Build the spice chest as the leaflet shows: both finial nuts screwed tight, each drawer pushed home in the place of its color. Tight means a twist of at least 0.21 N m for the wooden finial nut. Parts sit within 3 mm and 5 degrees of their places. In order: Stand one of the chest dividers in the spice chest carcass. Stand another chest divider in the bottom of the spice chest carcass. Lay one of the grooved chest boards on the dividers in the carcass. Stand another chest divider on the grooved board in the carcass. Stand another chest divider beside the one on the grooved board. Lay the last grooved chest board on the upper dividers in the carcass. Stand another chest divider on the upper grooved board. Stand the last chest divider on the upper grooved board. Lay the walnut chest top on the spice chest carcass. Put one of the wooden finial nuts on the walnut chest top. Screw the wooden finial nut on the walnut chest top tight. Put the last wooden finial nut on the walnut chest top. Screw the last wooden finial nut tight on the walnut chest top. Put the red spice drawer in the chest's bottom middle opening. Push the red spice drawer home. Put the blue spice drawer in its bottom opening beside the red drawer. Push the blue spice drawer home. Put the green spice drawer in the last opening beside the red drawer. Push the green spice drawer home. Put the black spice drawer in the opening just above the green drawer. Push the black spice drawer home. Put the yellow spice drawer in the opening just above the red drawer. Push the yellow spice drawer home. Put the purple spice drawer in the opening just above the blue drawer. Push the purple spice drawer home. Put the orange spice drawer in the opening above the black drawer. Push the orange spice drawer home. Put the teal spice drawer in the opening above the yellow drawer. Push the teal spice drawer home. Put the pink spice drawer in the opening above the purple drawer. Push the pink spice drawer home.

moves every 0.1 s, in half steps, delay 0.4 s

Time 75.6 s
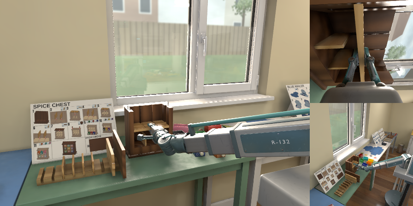C513 R497595516465499594500400499012e536586449

hold
hold
R500506500500498500513
hold
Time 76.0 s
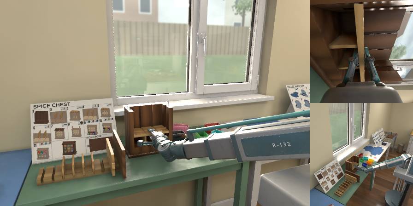C513 R497601516465499594500400499012e536592449

hold
hold
hold
hold
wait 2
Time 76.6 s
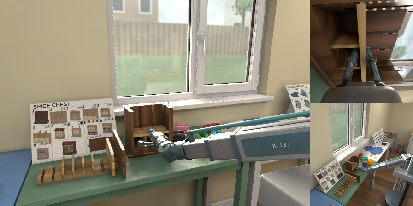C513 R497601516464499593500400499025e536593449

R508498477
R516498452
R525494427
R524488413497502501500
R503474409490502506500
R478458409480502512500
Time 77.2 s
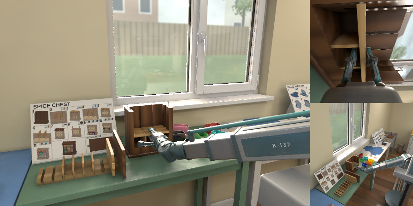C513 R497601516464499593500400499025e536593448

R447444413466502521500
R422438420453504529497
R402442428443508535500
R387446436437512537500
